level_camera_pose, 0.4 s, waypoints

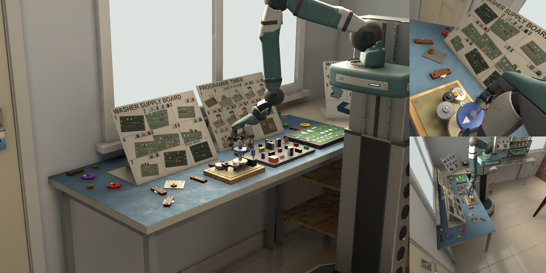R 130 743 2178, -7 98 -19, -93 1 38, 31, tips 15 14 124, 15 76 126, 6 45 63. Base. Camera 1625, 0 31 95, 100 1 0
R533686794493598481407501538031t500500500i500500500m500500500 B500500500

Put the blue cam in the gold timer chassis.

R533694794492598481408500538016t501510499i501490499 B501500500
